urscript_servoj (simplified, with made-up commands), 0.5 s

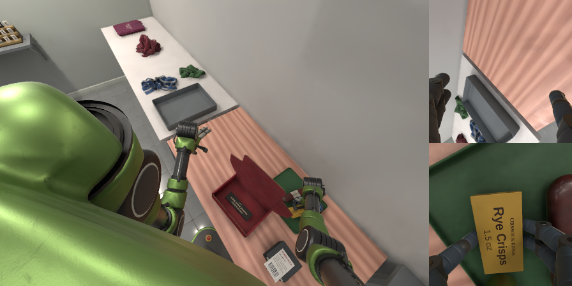R joints -2 23 42 -26 -95 -40, 511 -250 21, 1 1 -100, 68 73 1, 52, tips 0 -35 145, 12 34 147, -12 34 146. L joints 23 -7 118 -4 -108 -25, 477 369 251, 66 6 -75, -75 7 -66, 126, tips 0 75 145, 12 -74 147, -12 -74 147. Torso joints 812. Base. Camera 92 38 1005, 46 30 -84, 54 -84 0
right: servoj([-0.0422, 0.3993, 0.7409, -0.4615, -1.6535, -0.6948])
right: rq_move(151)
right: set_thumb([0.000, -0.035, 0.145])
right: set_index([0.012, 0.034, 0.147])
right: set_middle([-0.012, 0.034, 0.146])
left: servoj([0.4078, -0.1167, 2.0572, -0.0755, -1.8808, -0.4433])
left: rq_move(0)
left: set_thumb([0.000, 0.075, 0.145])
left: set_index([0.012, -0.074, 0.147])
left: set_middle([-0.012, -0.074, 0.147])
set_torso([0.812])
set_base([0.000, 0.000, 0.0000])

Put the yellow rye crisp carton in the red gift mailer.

right: servoj([0.0355, 0.1755, 1.2163, -0.4207, -1.8410, -0.7259])
right: rq_move(181)
right: set_thumb([0.000, -0.029, 0.145])
right: set_index([0.012, 0.030, 0.146])
right: set_middle([-0.012, 0.030, 0.146])
left: servoj([0.4086, -0.1189, 2.0610, -0.0753, -1.8815, -0.4441])
set_base([0.000, 0.000, 0.0001])
